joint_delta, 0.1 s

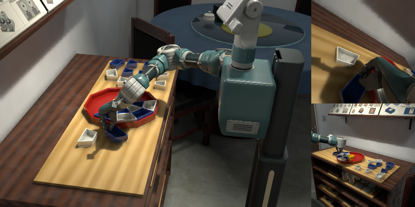R joints 74 40 -87 115 38 -92 96, 531 -89 52, 1 0 -100, 93 -36 0, 0, tips 15 40 124, 23 54 125, 6 54 125, -9 40 63, -21 39 57. Torso joints 656. Base. Camera 174 1239 944, 11 -86 -49, -99 -14 3

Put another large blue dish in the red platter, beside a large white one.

R524511525517534476482500t502520492i498491496m499492496r500500498l501501498 B500500500
